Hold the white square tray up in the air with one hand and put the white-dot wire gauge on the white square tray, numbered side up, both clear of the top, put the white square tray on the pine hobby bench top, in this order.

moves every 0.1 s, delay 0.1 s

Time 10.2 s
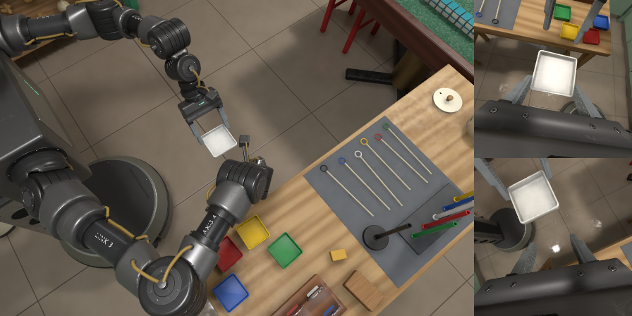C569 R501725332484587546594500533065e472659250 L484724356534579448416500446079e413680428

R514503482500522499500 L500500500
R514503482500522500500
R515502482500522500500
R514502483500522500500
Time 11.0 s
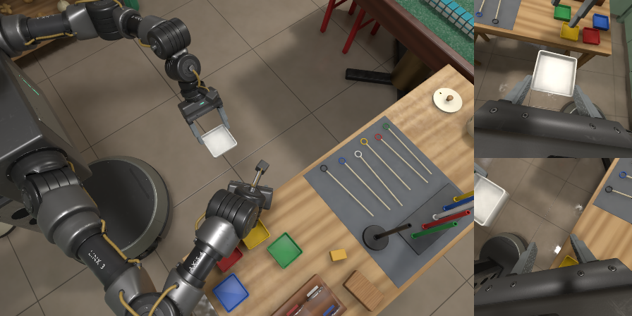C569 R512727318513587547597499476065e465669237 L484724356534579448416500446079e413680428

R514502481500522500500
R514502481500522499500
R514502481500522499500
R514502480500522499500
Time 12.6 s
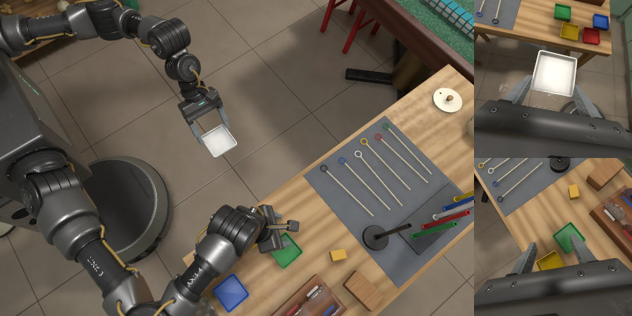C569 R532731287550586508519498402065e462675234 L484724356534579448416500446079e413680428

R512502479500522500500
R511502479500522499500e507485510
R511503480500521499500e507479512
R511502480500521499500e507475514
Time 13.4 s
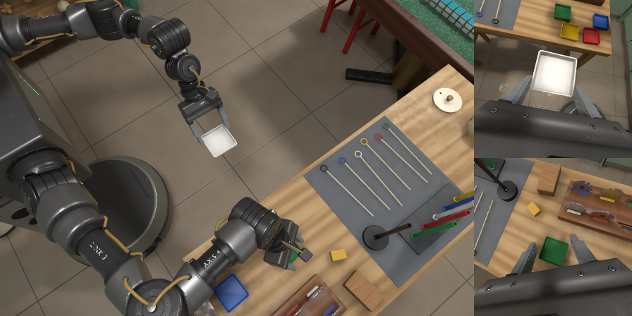C569 R541733271547586481463500407065e467661242 L484724357534579448416500446079e413680428

R516510469499521499500 Le500498502
R517511469500521499500
R517512469500521499500
R514511472500520500500
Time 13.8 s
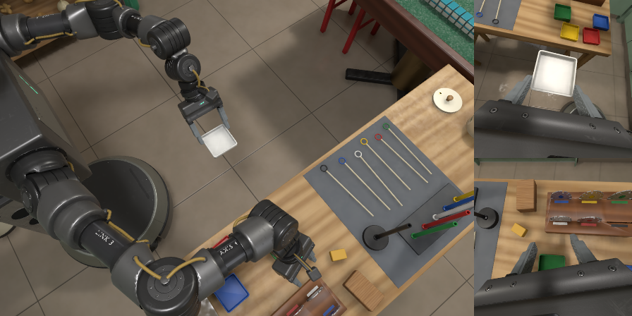C569 R547737260540586468439500421065e472657250 L484724356534579448416500446079e413680428

R512508478500516500500
R508504486500510499500
R503502493500505499500
hold
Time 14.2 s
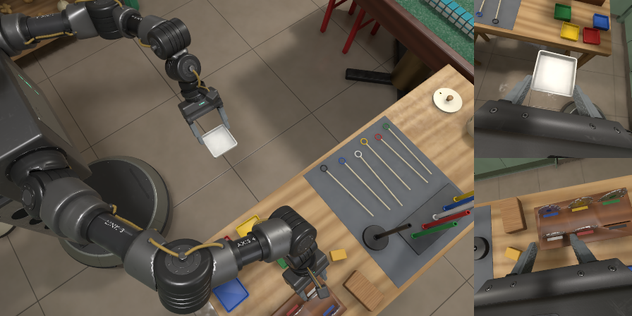C569 R552741251533586460423500437065e477658257 L485724357534579448416500446079e413680428

hold
hold
R502504498502500502500
R503509495504500504500
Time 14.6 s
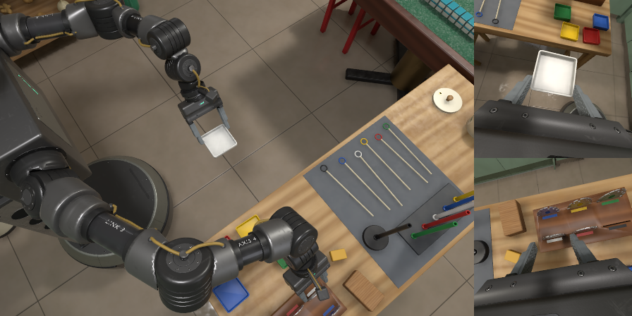C569 R552741251532586461422500437065e477659258 L484724357534579448416500446079e413680428

R505514493506500505500
R505516493506500505500
R505515493
R504513495
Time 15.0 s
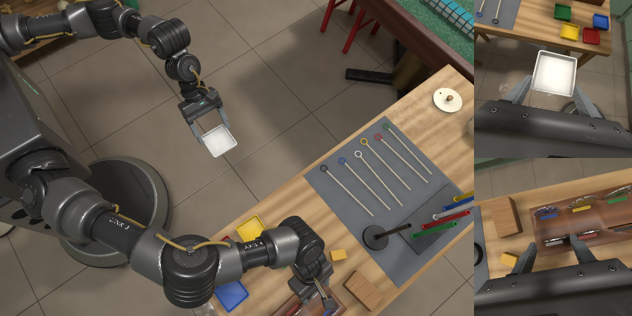C569 R554746248527590466422500437065e479661259 L484724356534579448416500446079e413680428

R503511496
R503510496
R502509496
R502507497
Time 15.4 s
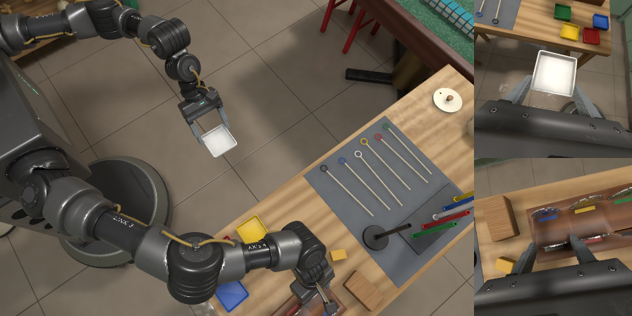C569 R555750246527590467422500437065e480664261 L484724356534579448416500446079e413680428

hold
hold
hold
R500500501500500500487
hold
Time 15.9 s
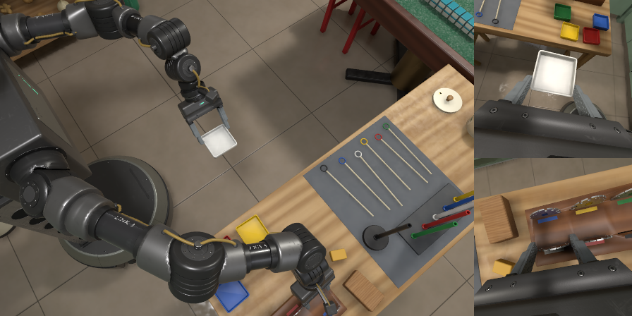C569 R556752246527590467422500437065e481665261 L484724356534579448416500446079e413680428

R500500500
hold
hold
hold
R499494500500500500490
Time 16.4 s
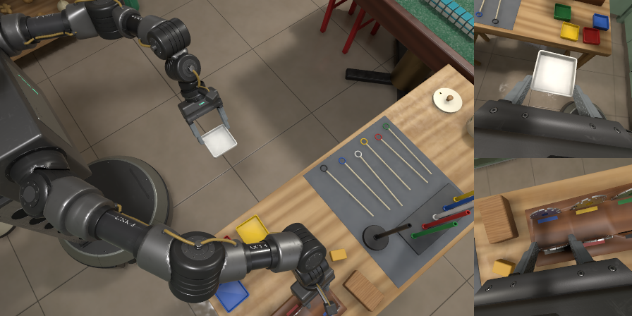C569 R556752246526591467422500437059e481665261 L484724356534579448416500446079e413680428

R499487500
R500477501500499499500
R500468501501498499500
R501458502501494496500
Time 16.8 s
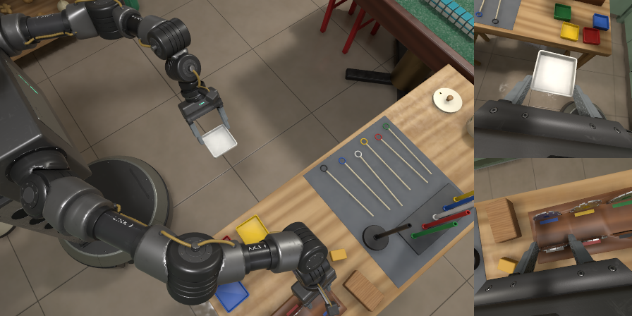C569 R556745246528590467423501436059e479662260 L484724356534579448416500446079e413680428

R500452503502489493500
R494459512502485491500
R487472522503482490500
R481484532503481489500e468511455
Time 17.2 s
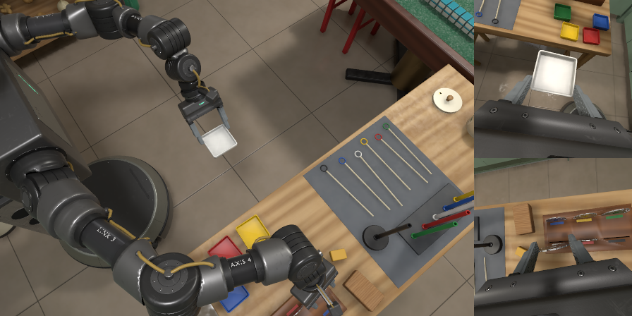C569 R555731248539588474433508426059e472656251 L484724356534579448416500446079e413680428

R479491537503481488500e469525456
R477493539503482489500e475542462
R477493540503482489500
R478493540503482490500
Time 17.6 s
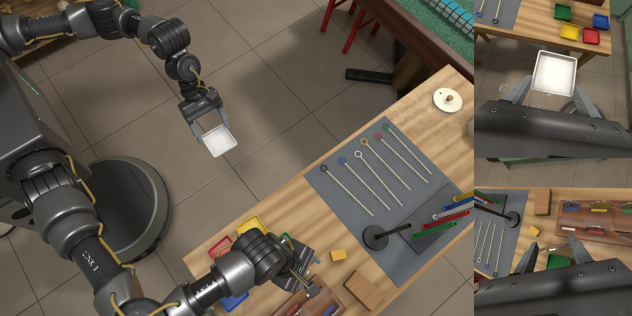C569 R546726264558581491458521412059e459671231 L484724357534579448416500446079e413680428

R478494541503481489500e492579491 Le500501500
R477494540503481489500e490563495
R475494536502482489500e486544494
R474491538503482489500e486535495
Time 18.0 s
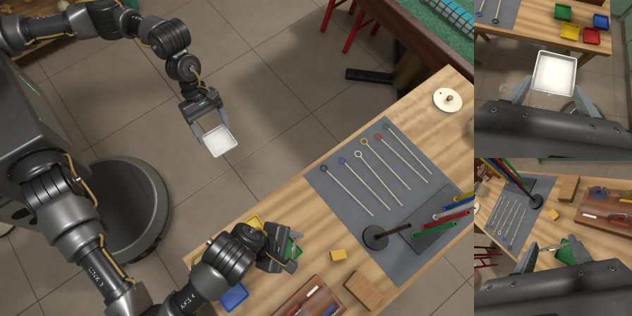C569 R539724277569573507481527406059e457692229 L485724357534579448416500446079e413680428

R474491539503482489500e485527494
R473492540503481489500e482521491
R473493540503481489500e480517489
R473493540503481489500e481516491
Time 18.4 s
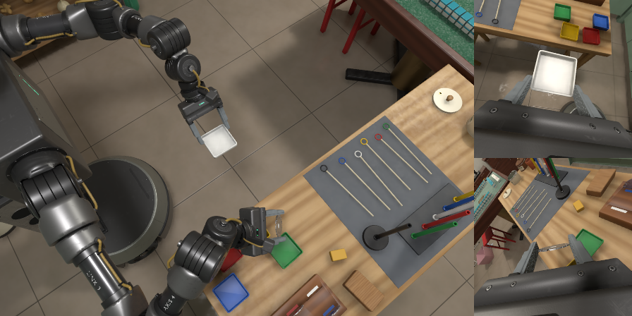C569 R529721292575561526507531405059e451703227 L484724356534579448416500446079e413680428

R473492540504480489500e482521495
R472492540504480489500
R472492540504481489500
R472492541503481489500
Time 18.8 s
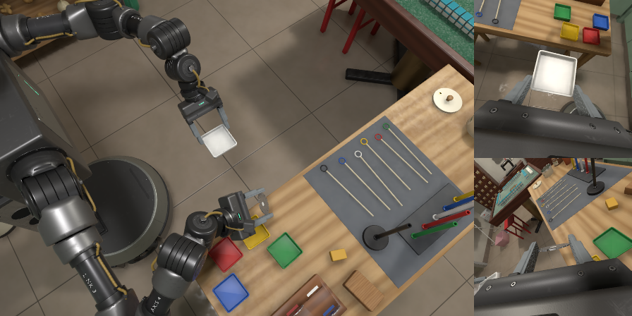C569 R519718307574549546535531412059e445709225 L484724356534579448416500446079e413680428

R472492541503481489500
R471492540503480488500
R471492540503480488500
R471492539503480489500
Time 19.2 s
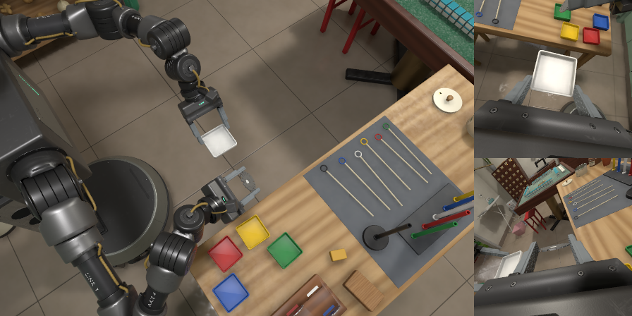C569 R509715322567536565559527424059e442719227 L484724357534579448416500446079e413680428

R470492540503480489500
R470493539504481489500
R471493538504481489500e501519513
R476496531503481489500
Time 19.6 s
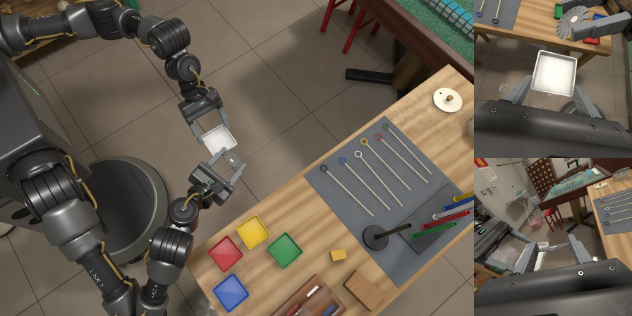C569 R496712339551523583581518445059e442730233 L484724357534579448416500446079e413680428

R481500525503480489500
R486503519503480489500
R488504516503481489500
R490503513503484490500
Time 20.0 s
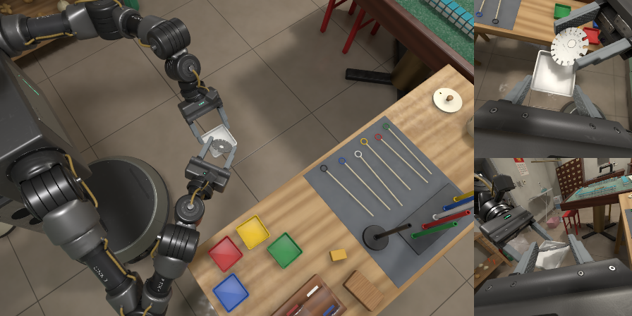C569 R491712346534515593593508465059e441735236 L484724356534579448416500446079e413680428

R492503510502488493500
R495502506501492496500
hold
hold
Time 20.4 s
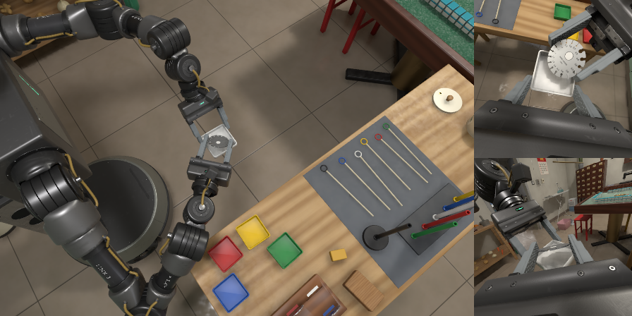C569 R488713350521511597598500479059e442738239 L484724356534579448416500446079e413680428

hold
R500502503
R500505506498500500500
R501509508
R501511509497500500500
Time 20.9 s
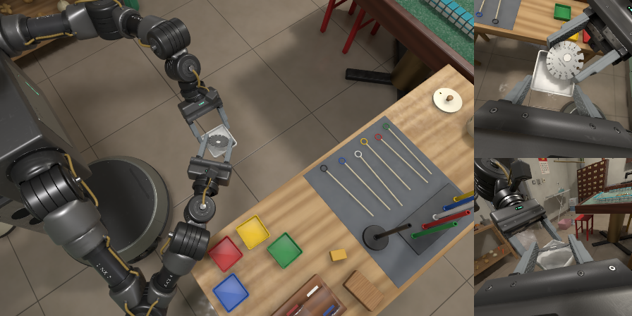C569 R488714351521511597598500479059e442738240 L484724356534579448416500446079e413680428

R501511506
R500510503
R500508501
R499506500
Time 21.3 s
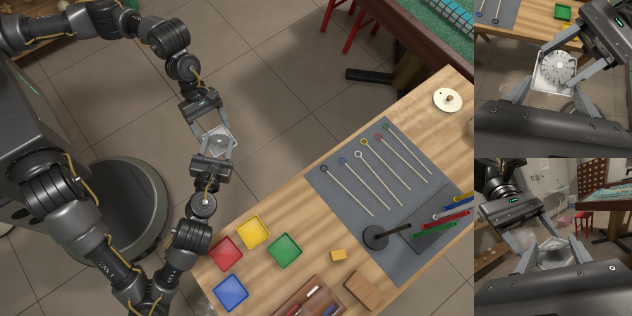C569 R489718353521514597598500479059e443739242 L484724357534579448416500446079e413680428

hold
hold
hold
R500501500499500501510
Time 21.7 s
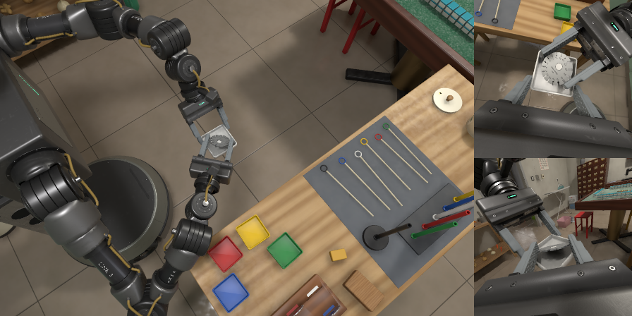C569 R489719353521513597598500479059e442740242 L484724356533579448416500446079e413680428

R500501501499500501504
R500499500
R499494500
R500490499499499499508
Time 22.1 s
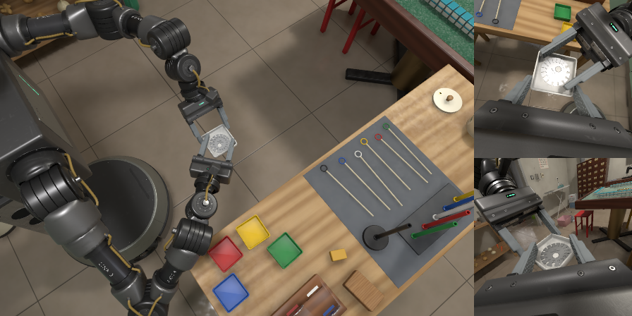C569 R489719353521514597598500479063e443740242 L484724356534579448416500446079e413680428

R500489497495496498500
R502491495489492498517
R502494494485488497500
R503497493483487497509
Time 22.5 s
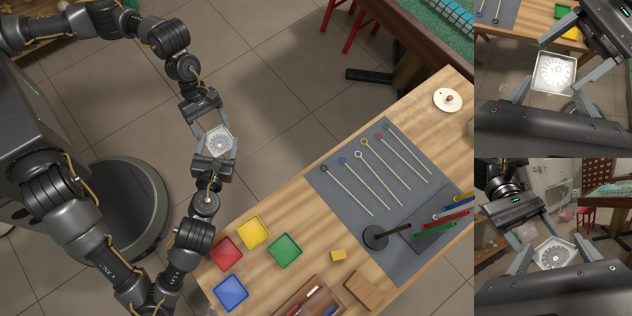C569 R489716352515522596599497486080e448733239 L484724356534579448416500446079e413680428

R503499492483486497500
R503500492483487497509
R503500492483487497500
R503500492484488497500
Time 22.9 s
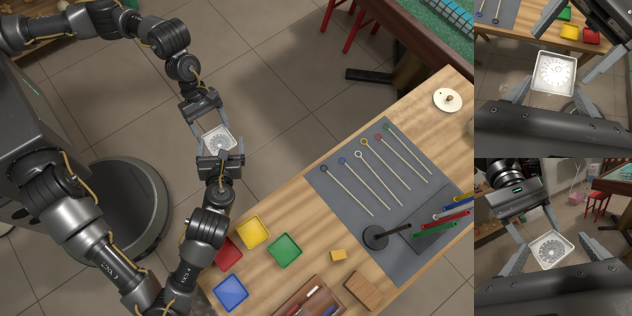C569 R490716349499543591600492504097e459712237 L484724356534579448416500446079e413680428

R503500493484487497500e528480524
R501502496483487497500e531487533
R500502499483486496500e532485537
R499503500483487496503e529478535
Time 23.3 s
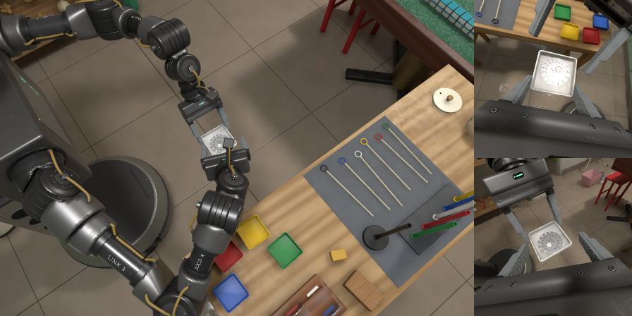C569 R491716347487561578597491522097e469702244 L484724356534579448416500446079e413680428

R499502501483487496500e524468530
R499502501484488497500e520458524
R500502500484488497500e516450520
R500503500485488497500e512451520
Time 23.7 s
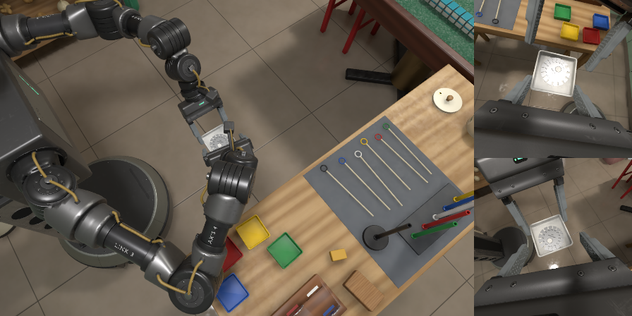C569 R491718347477578559591495542100e480686257 L484724357534579448416500446079e413680428

R500506499485489497500e510456522
R500512498488491497500e507471519
R500516499491494498500e505483515
R500517499495497499500e502493505
